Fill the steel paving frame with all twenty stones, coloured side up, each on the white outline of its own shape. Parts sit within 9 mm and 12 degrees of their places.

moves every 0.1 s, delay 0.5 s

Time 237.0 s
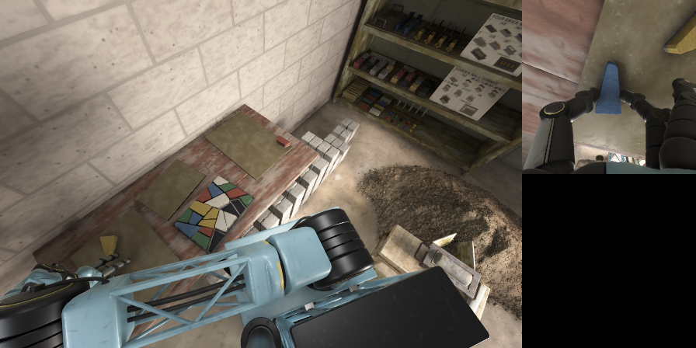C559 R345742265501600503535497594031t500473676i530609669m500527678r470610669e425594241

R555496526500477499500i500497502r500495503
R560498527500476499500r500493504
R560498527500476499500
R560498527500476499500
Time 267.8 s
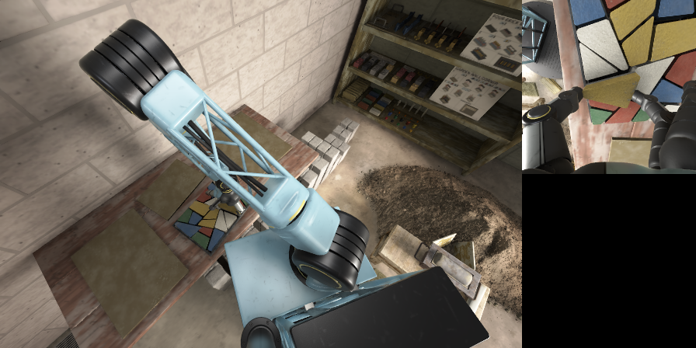C559 R465737351496600501424496565082t500443676i530622659m500549678r470621659e451555330

R502503501e485515483
R501501500502500501500e493507491
R500500500
hold
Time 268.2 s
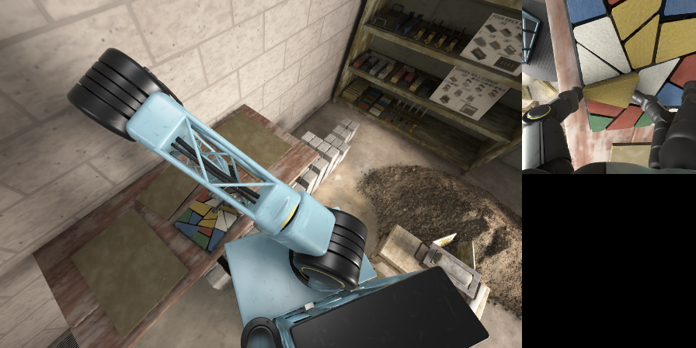C559 R465741350492600503425492565082t500443676i530622659m500549678r470621659e443563325

hold
R500500499t500513499i500503497m500481497r500501499
Rt500504500i500501499m500493500
Rt500499500i500499501m500501500r500500501
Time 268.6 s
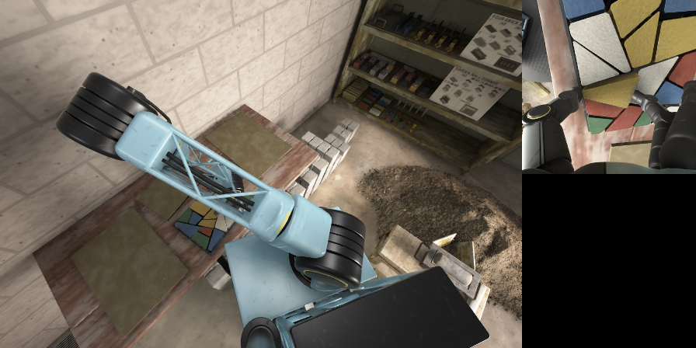C559 R466743351487599508425485565082t500443676i530622659m500549678r470621659e437569319

Rr500499501
Rt500499500i500499501
Rt500499500m500500499r500499500
Rt500496500i500501499m500506500r500502498
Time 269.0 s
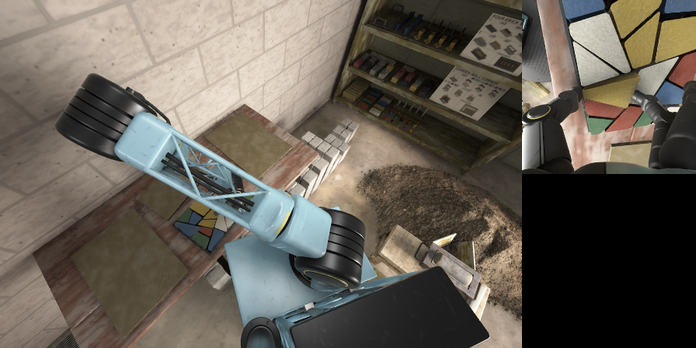C559 R465743351487599508425485565083t500443676i530623659m500549678r470621659e436569318

Rt500497500i500502498m500507500r500503498
Rt500499500r500503498
hold
Rt500501500i500501499
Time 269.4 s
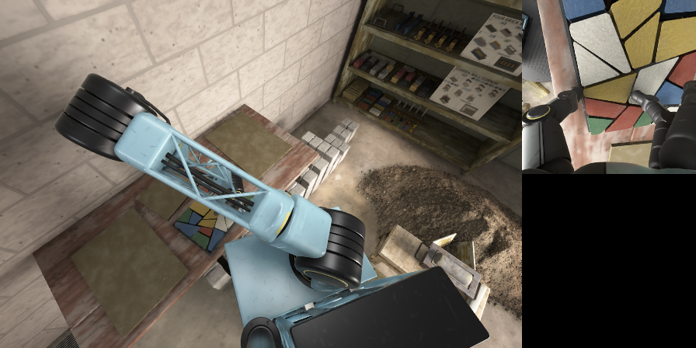C559 R465743351487599508425485565086t500442676i530622659m500551678r470621660e436569318

hold
hold
R500495500
R500489501
R501482502499500499500
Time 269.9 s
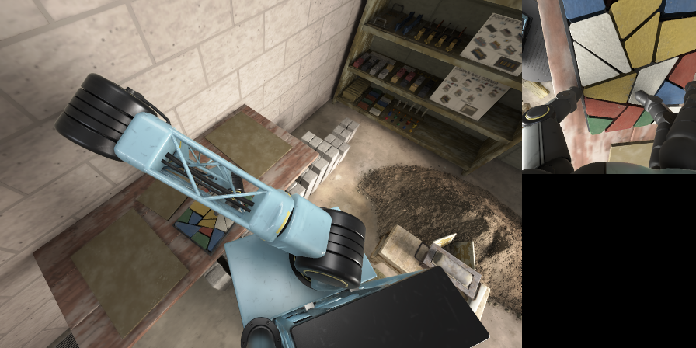C559 R465743351487599508425485565094t500439676i530624657m500557678r470624657e436569318

R501479503498500497500
R502480509497500496500e529468517
R503483514497500495500e530473521
R503485517496500495500e531476524
R503487518497500496500
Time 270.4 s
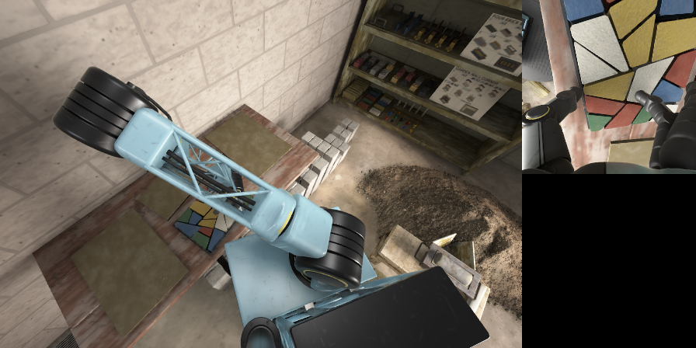C559 R465740351487599508425485564094t500440676i530624657m500557678r470624657e438566318

R503488518498500497500e527484521
R504489518498500498500e515491508
R504490518498500498500e499498494
R504487521499500497500e490501485
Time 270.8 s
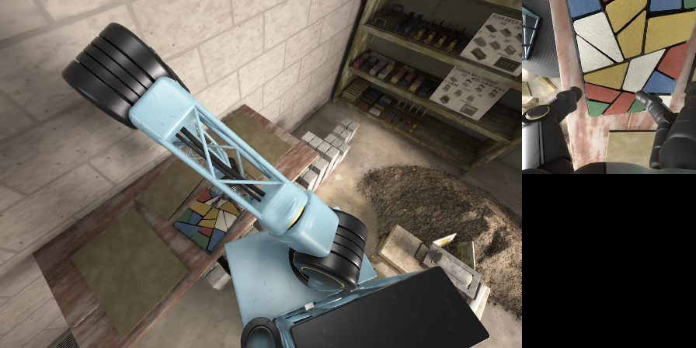C559 R466732355493600504424492565094t500440676i530624657m500557678r470624657e449554324

R506482530e491500486
R509479538499500499500r500501500e495499492
R510479541e499500498
R509482541500500499500e501501504
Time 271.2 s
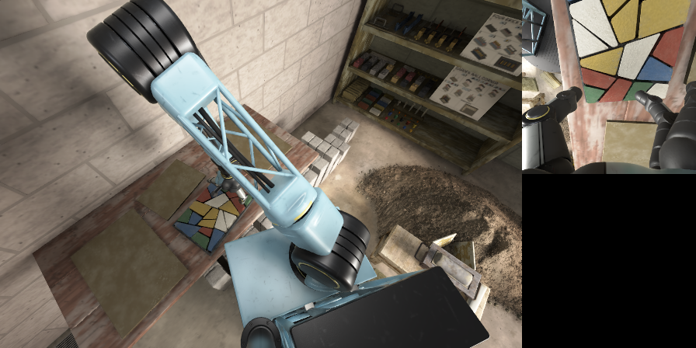C559 R467727362497600502424497565094t500440676i530624657m500557678r470624657e459547331

R508485540
R508489539
R508494538
R507497534
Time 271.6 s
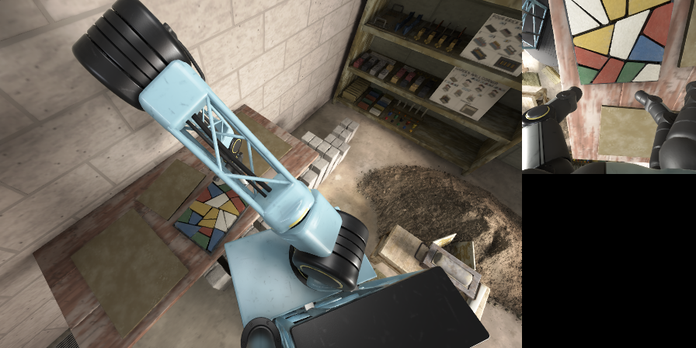C559 R471719377499600500424500565094t500440676i530624657m500557678r470625656e456547327

R506498527
R504500518
R502500510
R501500504
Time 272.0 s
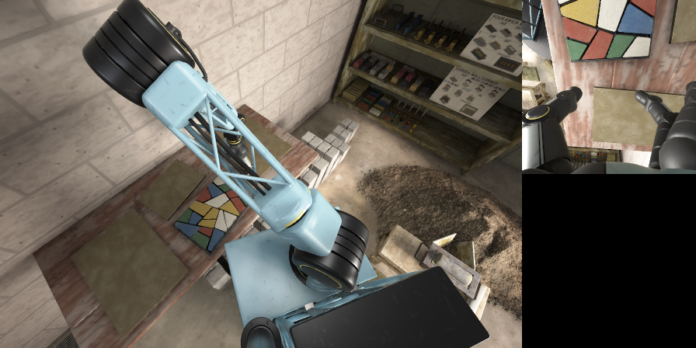C559 R474713394500600500424500565094t500440676i530624657m500557678r470624658e457548330

hold
hold
hold
hold
